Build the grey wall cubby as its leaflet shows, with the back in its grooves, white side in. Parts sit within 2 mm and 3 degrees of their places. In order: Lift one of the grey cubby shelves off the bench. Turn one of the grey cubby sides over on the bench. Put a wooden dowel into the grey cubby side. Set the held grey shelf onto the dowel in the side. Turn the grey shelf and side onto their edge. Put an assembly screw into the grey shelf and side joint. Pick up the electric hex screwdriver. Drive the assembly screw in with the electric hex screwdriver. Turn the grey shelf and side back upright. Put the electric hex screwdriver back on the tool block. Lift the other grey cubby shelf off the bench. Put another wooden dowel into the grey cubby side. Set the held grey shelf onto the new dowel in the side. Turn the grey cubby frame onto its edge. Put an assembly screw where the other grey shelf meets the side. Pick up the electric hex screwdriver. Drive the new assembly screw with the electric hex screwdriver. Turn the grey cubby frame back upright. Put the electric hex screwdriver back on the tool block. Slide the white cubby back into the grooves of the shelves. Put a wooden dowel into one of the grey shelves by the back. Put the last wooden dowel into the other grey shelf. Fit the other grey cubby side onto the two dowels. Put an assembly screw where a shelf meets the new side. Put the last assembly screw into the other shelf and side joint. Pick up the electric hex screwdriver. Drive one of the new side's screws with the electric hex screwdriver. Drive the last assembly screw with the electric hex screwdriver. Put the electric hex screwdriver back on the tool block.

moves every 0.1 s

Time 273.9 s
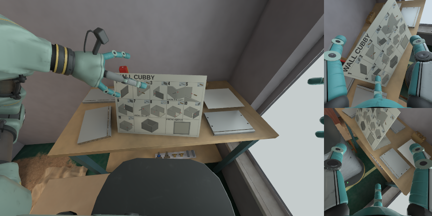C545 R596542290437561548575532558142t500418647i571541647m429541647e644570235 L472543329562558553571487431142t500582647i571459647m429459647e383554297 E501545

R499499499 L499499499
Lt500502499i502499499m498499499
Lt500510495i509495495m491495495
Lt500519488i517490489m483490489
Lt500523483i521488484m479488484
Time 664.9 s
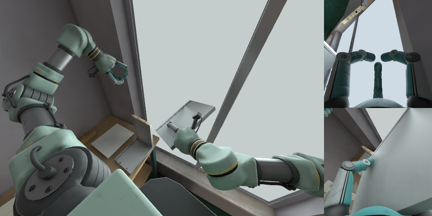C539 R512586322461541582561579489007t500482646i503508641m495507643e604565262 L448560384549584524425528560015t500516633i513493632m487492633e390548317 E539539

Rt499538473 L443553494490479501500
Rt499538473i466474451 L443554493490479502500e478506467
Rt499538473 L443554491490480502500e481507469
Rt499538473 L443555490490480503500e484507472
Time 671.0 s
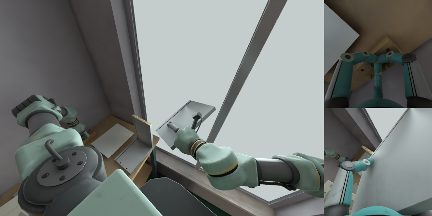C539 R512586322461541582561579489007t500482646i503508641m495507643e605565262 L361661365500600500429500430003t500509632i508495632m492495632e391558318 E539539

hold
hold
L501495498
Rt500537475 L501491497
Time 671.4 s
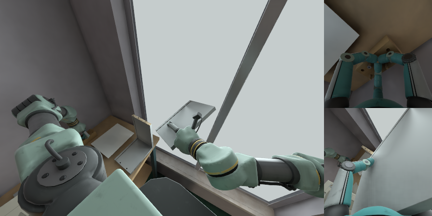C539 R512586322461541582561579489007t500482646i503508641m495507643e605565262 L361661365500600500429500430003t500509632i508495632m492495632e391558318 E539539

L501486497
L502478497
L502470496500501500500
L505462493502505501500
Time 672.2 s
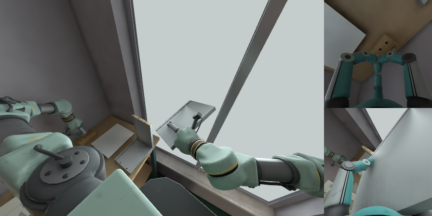C539 R512586322461541582561579489007t500482646i503508641m495507643e605565262 L364645362498600504420501440003t500509632i508495632m492495632e380548301 E539539

L531462490508531506500
Ri466474446 L538467491507532505500
L543473492505533504500
L549481492504533504500
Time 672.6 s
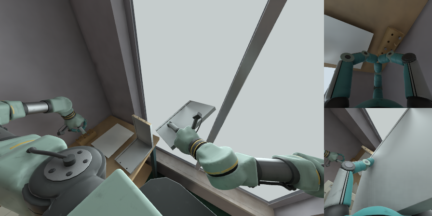C539 R512586322461541582561579489007t500482646i503508641m495507643e605565262 L374635360495599513405499469003t500509632i508495632m492495632e376542290 E539539

L552489491503533504500
L556497488502532503500
L558504485500531502500
L559510480499529502500
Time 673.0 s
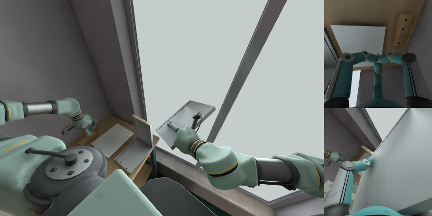C539 R512586322461541582561579489007t500482646i503508641m495507643e604565262 L390633357496598517400495503003t500509632i508495632m492495632e375539288 E539539

L559516476498528502500e503506512
L558521472497527502500e503508514
L557524469496526501500e506511520
L555525465495525501500e508511524
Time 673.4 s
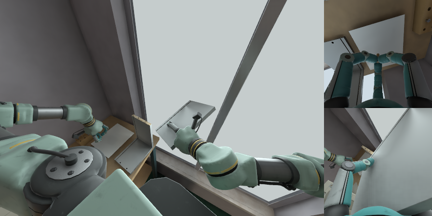C539 R512586322461541582561579489007t500482646i503508641m495507643e604565262 L407639350498599515405493531003t500509632i508495632m492495632e376541291 E539539

L553527461494525500500e510511527
L551527457493524500500e511513528
L550527454493523500500e513514531
L547527453492522501500e515518534
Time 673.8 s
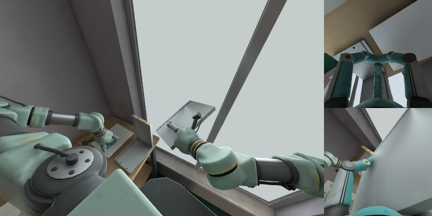C539 R512586322461541582561579489007t500482646i503508641m495507643e604565262 L423647338501600509416496554003t500509632i508495632m492495632e379544299 E539539

Ri466474445 L542526454492520501500
L533527462493516501500
L524528471495512501500
L514525482
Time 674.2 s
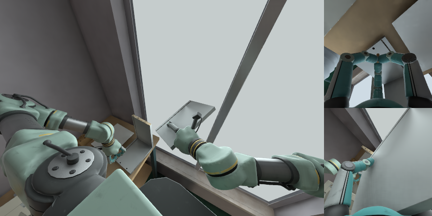C539 R512586322461541582561579489007t500482646i503508641m494507643e604565262 L434656326500600501428499569003t500509632i508495632m492495632e384550309 E539539

L507520490
hold
hold
L500501498
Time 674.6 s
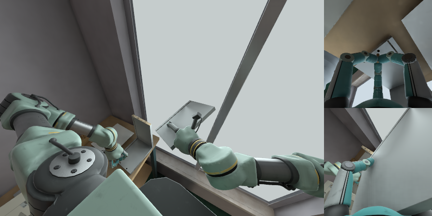C539 R512586322461541582561579489007t500482646i503508641m494507643e604565262 L436661324500600500430500571003t500509632i508495632m492495632e387552314 E539539

hold
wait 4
L500499499
L499499500
Ri466474444
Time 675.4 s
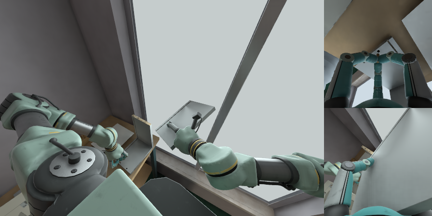C539 R512586322461541582561579489007t500482646i503508641m494507643e604565262 L436662324500600500430500571003t500509632i508495632m492495632e387552314 E539539

hold
Rt500537476 L500499499
hold
hold
L500501498t500494497m510505492
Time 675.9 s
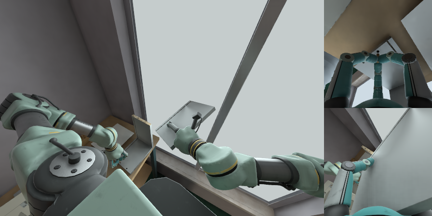C539 R512586322461541582561579489007t500482646i503508641m494507643e604565262 L435662324500600500430500571003t500509632i508495632m492495632e387552314 E539539

L500502498
L500504498
L500504499
L500503499
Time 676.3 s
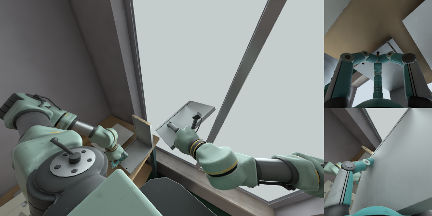C539 R512586322461541582561579489007t500482646i503508641m494507643e604565262 L435663324500600500430500571003t500509632i508495632m492495632e388553315 E539539

hold
hold
hold
L500499498499500500500
hold
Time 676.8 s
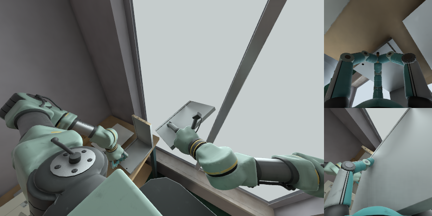C539 R512586322461541582561579489007t500482646i503508641m494507643e604565262 L435664324500600500430500571003t500509632i508495632m492495632e388553315 E539539

L501501499
Ri466474443 L501502499499500500500
L501504499
L500504498
